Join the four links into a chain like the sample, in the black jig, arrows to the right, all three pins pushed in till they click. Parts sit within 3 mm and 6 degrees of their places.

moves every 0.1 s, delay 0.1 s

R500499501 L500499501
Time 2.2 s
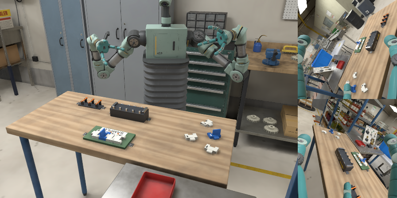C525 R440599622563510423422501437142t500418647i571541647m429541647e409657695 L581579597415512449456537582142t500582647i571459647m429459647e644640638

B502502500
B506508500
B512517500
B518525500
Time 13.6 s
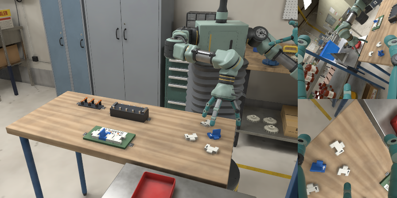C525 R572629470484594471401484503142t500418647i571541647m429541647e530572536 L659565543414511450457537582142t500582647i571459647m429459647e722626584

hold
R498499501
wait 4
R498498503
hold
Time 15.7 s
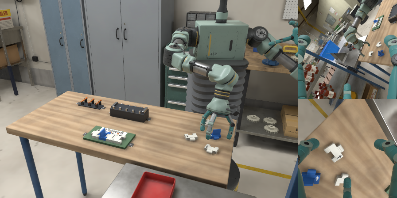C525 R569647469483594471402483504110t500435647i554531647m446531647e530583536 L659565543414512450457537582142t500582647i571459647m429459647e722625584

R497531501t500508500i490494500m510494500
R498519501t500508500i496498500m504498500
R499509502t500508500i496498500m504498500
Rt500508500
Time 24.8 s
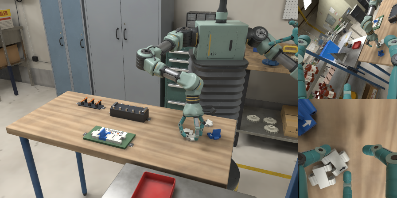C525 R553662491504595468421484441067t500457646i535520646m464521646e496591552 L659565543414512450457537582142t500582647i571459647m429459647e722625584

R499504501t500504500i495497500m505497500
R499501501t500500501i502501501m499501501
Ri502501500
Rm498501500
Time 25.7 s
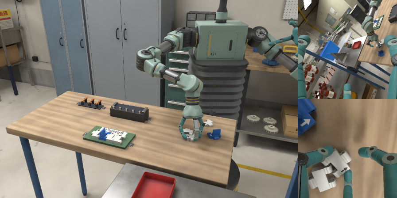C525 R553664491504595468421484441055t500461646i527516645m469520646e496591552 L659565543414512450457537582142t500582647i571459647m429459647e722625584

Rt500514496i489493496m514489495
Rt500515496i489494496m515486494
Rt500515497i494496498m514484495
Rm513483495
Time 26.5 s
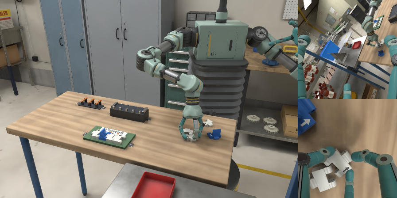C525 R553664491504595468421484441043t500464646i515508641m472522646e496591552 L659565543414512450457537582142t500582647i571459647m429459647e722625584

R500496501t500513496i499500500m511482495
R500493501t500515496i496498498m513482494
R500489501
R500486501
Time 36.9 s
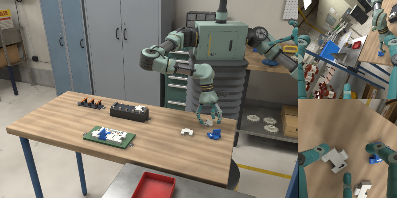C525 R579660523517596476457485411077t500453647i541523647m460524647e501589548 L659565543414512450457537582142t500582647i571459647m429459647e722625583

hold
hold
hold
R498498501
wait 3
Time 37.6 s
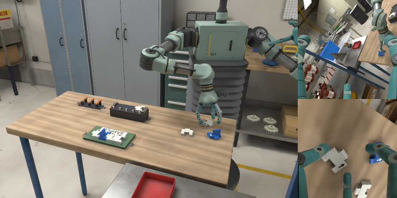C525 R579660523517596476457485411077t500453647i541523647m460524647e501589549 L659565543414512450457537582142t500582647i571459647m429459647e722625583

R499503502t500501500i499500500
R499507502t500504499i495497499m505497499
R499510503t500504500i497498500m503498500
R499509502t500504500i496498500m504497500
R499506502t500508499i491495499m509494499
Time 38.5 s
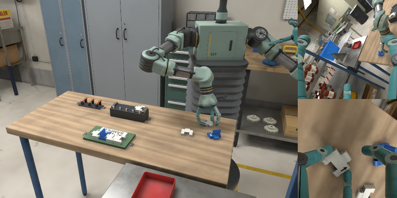C525 R578664523517596476457485411064t500460647i534520646m466520646e501591549 L659565543414512450457537582142t500582647i571459647m429459647e722625583

Rt500509499i489493498m511493498
Rt500514497i483490495m518490495
Rm515490495
Rt500512496m512488495
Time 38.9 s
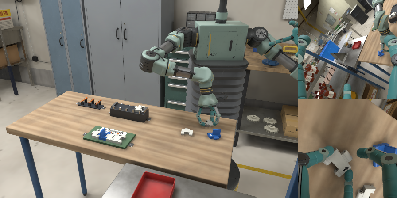C525 R579664523517596476457485411049t500463646i522513643m472521646e501592549 L659565543414512450457537582142t500582647i571459647m429459647e722625583

Rm509485495
hold
Rm508484496
hold
hold
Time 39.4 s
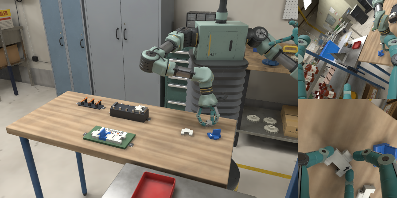C525 R579664523517596476457485411045t500463646i517510641m473521646e501592549 L659565543414512450457537582142t500582647i571459647m429459647e722625583

R498495502
R496490502500502499500t500512497i500500501m508484495
R489484504500508499500
R480480507500515500500
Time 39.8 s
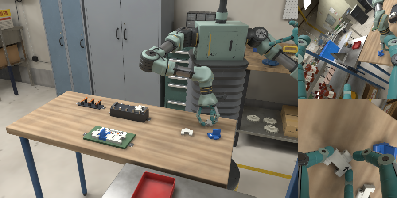C525 R578663524517596476457485411045t500463646i517510642m472521646e500591549 L659565543414512450457537582142t500582647i571459647m429459647e722625583

R466477511500524500500
R455476514500532500500m510483495
R445478517501539500500
R439480518501543499500
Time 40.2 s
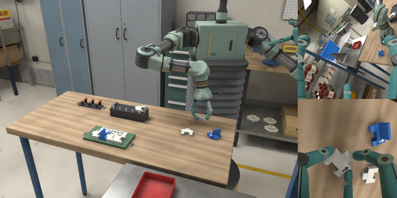C525 R569656526511596473437486424046t500463646i518510642m470520646e494587553 L659565543414512450457537582142t500582647i571459647m429459647e722625583

R436482518502546498500
R435484519502546497500
R435486519502547496500
R435487519501546496500
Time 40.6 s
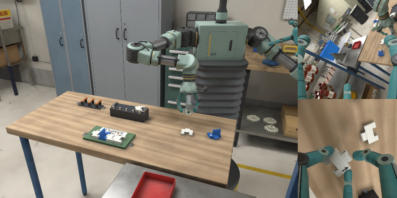C525 R548650530499596472408489463046t500462646i518510642m470519646e481584565 L659565543414512450457537582142t500582647i571459647m429459647e722625583

R435488519500547496500
R435489519500546497500m509483495
R435489519500547498500
R436490518500547499500
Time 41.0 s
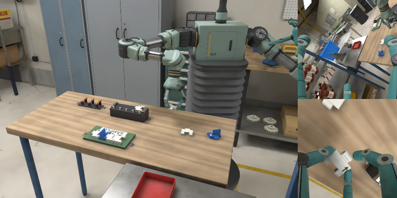C525 R526647535490596476401494515046t500462646i518510642m470519646e469583581 L659565543414512450457537582142t500582647i571459647m429459647e722625583

R437491518501547501500
R437493517502546502500
R438494517503546503500
R439495516503546503500
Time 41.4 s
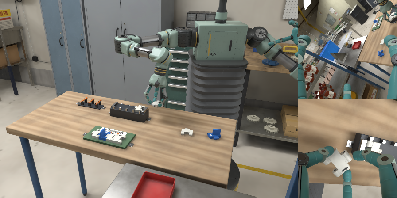C525 R504644540480597485423494564047t500462646i518510642m469518646e463581595 L659565543414512450457537582142t500582647i571459647m429459647e722625583

R441497516503544502500
R445500515503541502500
R454504513503534502500
R465506510503526501500
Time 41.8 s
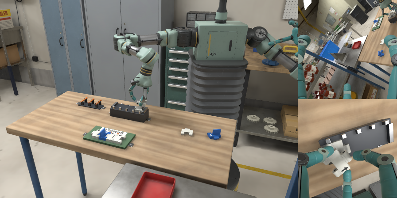C525 R484643545474597501464490593047t500462646i518510642m469518646e460580603 L659565543414512450457537582142t500582647i571459647m429459647e722625583

R478507507502517501500
R489506504
R496504502
hold
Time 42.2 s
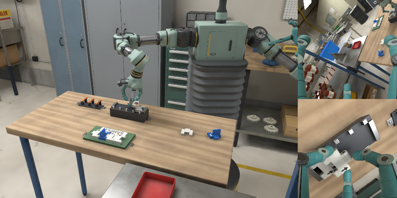C525 R474646547474596510488487598047t500462646i518510642m469518646e460581605 L659565543414512450457537582142t500582647i571459647m429459647e722625583

hold
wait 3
R502498501
hold
R502498501
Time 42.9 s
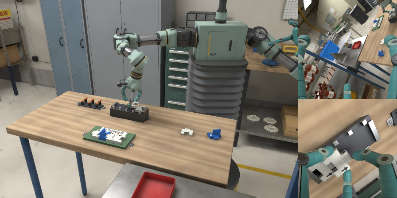C525 R474647547474596510488487598047t500462646i518510642m469518646e460581605 L659565543414512450457537582142t500582647i571459647m429459647e722625583

hold
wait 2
R501499502500499501500
R501500502500497501500
R501501502
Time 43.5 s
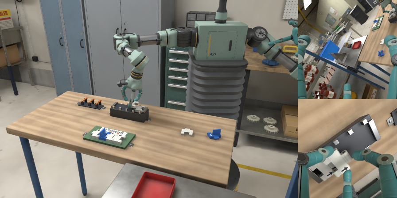C525 R475647547474596510488487598047t500462646i518510642m469518646e460581605 L659565543414512450457537582142t500582647i571459647m429459647e722625583

R501501502
R501502501
R501503501
hold
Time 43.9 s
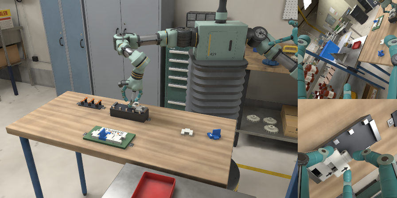C525 R475647548473596509486487598047t500462646i518510642m469518646e460581605 L659565543414512450457537582142t500582647i571459647m429459647e722625583

R500501500
R500501500
R500501500
R501502500
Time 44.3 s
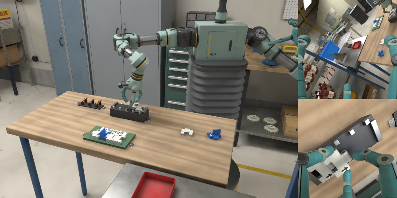C525 R475648547473596509486487598047t500462646i518510642m469518646e460581605 L659565543414512450457537582142t500582647i571459647m429459647e722625583

R501504500
R501505500
R501505500
R501504501
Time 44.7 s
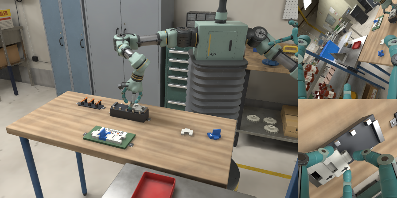C525 R475650547473596509486487598047t500462646i518510642m468518646e460582604 L659565543414512450457537582142t500582647i571459647m429459647e722625583

R501503501
hold
R501500502500501500500
hold
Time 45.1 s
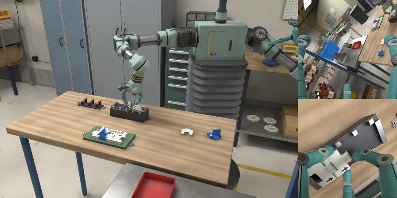C525 R475652547473596509486486598047t500462646i518510642m468518646e460582604 L659565543414512450457537582142t500582647i571459647m429459647e722625583

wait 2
Rt500509498m509491497
Rt500503499m502496499
Rt500499500i501500500m499500500
Rt500498500i502501500m498500500
Rt500497500i503502500m497501500
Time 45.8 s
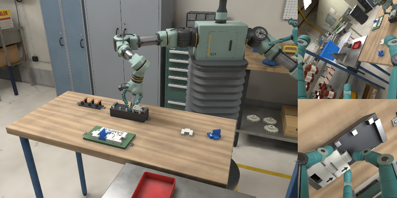C525 R475652547473596509486486598049t500461646i518510642m468520646e460582604 L659565543414512450457537582142t500582647i571459647m429459647e722625583

Rt500496500i504503500m496502500
Rt500494500i514508503m494502500
Rt500497500i515509503m497501500
Rt500501500i513507503
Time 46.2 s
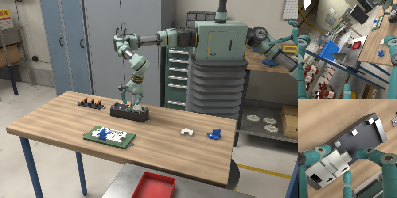C525 R475652547473596510486486598062t500455646i526515644m463521646e460582604 L659565543414512450457537582142t500582647i571459647m429459647e722625583

hold
Ri504502501
hold
hold
R501494500t500496500i504503500m497502500
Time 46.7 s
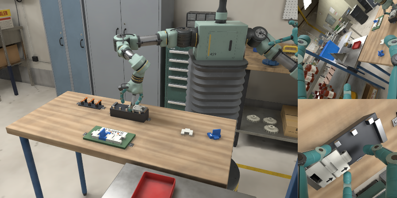C525 R475652547473596510486486598069t500457646i537521646m463521646e460582604 L659565543414512450457537582142t500582647i571459647m429459647e722625583

R503489500500498500500
R511483495499493500500
R521481490499487500500
R537481482498478500500
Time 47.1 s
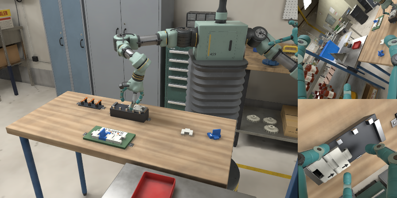C525 R477649546473596508482487598076t500454646i540523646m460523646e460582604 L659565543414512450457537582142t500582647i571459647m429459647e722625583

R551483475496469499500e508495469
R563489469495461498500e511497463
R570493465494456497500
R574498463495454497500
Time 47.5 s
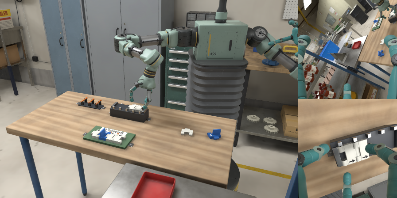C525 R493644538473596494449491586077t500453646i540523646m460523646e462581596 L659565543414512450457537582142t500582647i571459647m429459647e722625584

R576501463495453497500
R577503462497454498500
R576504462498454500500
R576505461499455502500
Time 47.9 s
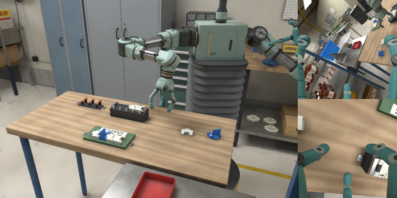C525 R522645524485596477410496543077t500453646i540523646m460523646e472583576 L659565543414512450457537582142t500582647i571459647m429459647e722625584

R576506461499455504500
R576508461499456505500
R576510461499457506500
R575512461499457506500
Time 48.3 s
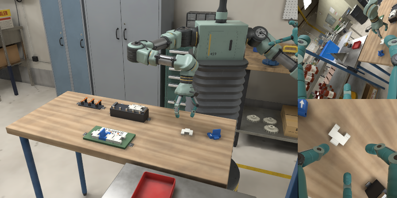C525 R548648511493595471401490493077t500453646i540523646m460523646e488584557 L659565543414512450457537582142t500582647i571459647m429459647e722625584

R574513462499457505500
R568516465499460504500
R559518470499465503500
R545520477499473501500
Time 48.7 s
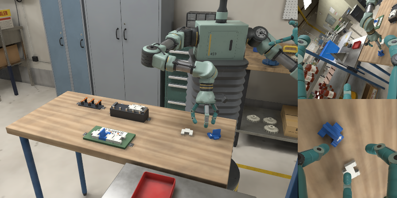C525 R572653500501595469415485450077t500453646i540524646m460523646e507586545 L659565543414512450457537582142t500582647i571459647m429459647e722625584

R531519484499480500500
R517516491
R507512497
hold
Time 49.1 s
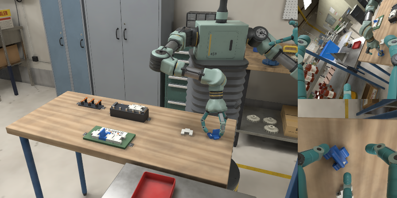C525 R581659496506595469425484436077t500453646i540523646m460523646e514589542 L659565543414512450457537582142t500582647i571459647m429459647e722625584

hold
R499500501
hold
hold
hold
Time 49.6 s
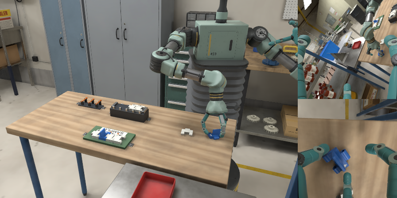C525 R581660496506595469425484436077t500453646i540523646m460523646e514590542 L659565543414512450457537582142t500582647i571459647m429459647e722625584

hold
hold
R497498501
hold
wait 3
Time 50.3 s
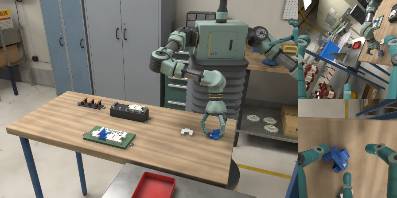C525 R580660496506595469425484436077t500453646i540523646m460523646e513590542 L659565543414512450457537582142t500582647i571459647m429459647e722625584

R499502501t500502500i497498500m503498500
R499506500t500507499i492495499m508495499
R499509500t500501500i499499500m502499500
R499509500t500506500i494496500m506496500
R499507500t500501501i500500501m500500501
